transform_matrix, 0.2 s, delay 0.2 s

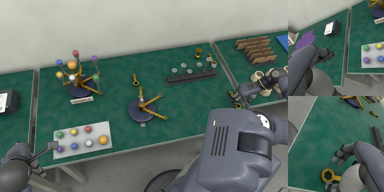R 166 -520 51, -8 7 -99, 68 73 0, 44, tips 14 17 124, 24 77 125, 6 76 125, -10 40 66, -22 39 60. L 473 382 311, 0 0 -100, -100 0 0, 96, tips 15 12 123, 21 -106 124, 4 -106 125, -13 -107 122, -28 -104 102. Base. Camera 98 242 1008, 39 -36 -85, -67 -74 1
right matrix: -0.730 0.680 -0.076 0.166 0.676 0.734 0.074 -0.520 0.106 0.002 -0.994 0.051; gripper: 0.044; thumb: 0.014 0.017 0.124; index: 0.024 0.077 0.125; middle: 0.006 0.076 0.125; ring: -0.010 0.040 0.066; little: -0.022 0.039 0.060
left matrix: 0.000 -1.000 0.000 0.473 -1.000 0.000 0.000 0.382 0.000 0.000 -1.000 0.311; gripper: 0.096; thumb: 0.015 0.012 0.123; index: 0.021 -0.106 0.124; middle: 0.004 -0.106 0.125; ring: -0.013 -0.107 0.122; little: -0.028 -0.104 0.102
base: 0.000 0.000 0.000

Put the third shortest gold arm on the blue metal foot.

right matrix: -0.729 0.680 -0.077 0.167 0.676 0.733 0.072 -0.520 0.105 0.000 -0.994 0.042; gripper: 0.045; thumb: 0.015 0.017 0.124; middle: 0.006 0.077 0.125; ring: -0.010 0.040 0.065; little: -0.021 0.039 0.060
